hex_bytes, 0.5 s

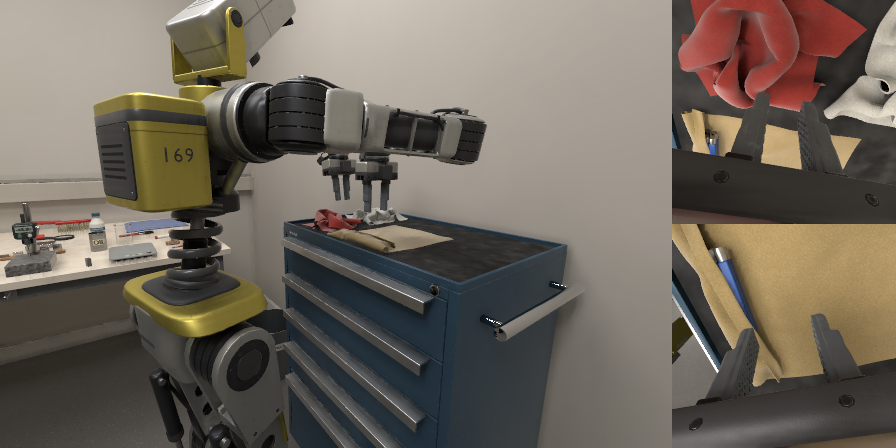R 110 127 865, 0 100 0, 84 0 55, 46. L 22 122 1061, 10 98 -14, 84 0 55, 25. Base. Camera 614, 0 20 98, 100 0 0

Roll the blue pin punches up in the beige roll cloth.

7F67F980080080080094D7F680B800800800800C4F8007FF53E
